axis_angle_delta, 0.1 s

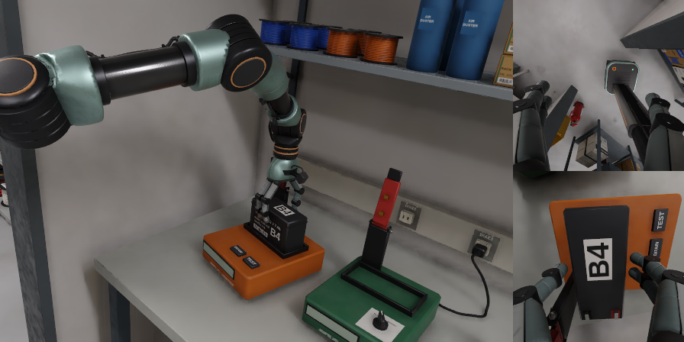R 435 -660 153, -5 -2 -100, -55 83 1, 85, tips 0 -52 146, 12 51 147, -12 50 147. L 315 325 408, 0 0 -100, 0 -100 0, 126, tips 0 75 145, 12 -74 147, -12 -74 147. Camera -485 -512 634, 92 -8 -38, -5 -99 10

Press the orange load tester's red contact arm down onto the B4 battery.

right position: -0.1 -0.3 3.6; rotation: -0.91 -0.19 0.36 1.5; gripper: 8.6; thumb: 0.0 -0.1 0.0; index: 0.0 0.0 0.0; middle: 0.0 0.0 0.0
left position: -0.1 0.0 0.0; rotation: -0.48 -0.88 -0.01 0.1
